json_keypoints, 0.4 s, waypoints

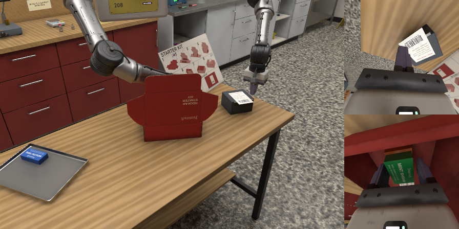R 344 130 46, 0 0 -100, 98 -18 0, 66. L 352 473 139, 0 0 -100, -78 -63 0, 0. Base. Camera 1335 -242 740, -80 26 -53, 31 95 0
{"right": {"points": [343.8, 130.0, 166.2, 301.4, 137.7, 46.2, 386.3, 122.2, 46.3]}, "left": {"points": [352.1, 473.2, 258.8, 344.5, 466.6, 138.8, 360.0, 479.3, 138.8]}, "base": [0.0, 0.0, 0.000]}

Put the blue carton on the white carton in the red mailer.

{"right": {"points": [340.6, 107.7, 223.0, 298.2, 115.3, 103.0, 383.1, 99.8, 103.0]}, "left": {"points": [352.1, 473.2, 258.8, 344.4, 466.7, 138.8, 359.9, 479.3, 138.8]}}
